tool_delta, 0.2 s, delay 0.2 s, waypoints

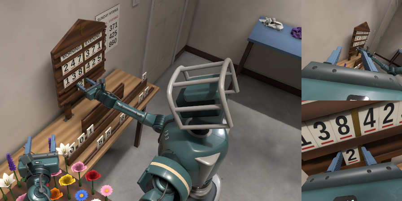R -251 973 1135, -79 0 62, 62 0 79, 58. L -268 734 544, -23 3 97, 97 0 23, 62. Base. Camera 1212, 9 68 73, 99 -13 0

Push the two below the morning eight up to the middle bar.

R496488466500500500504 L500500500 B500500500
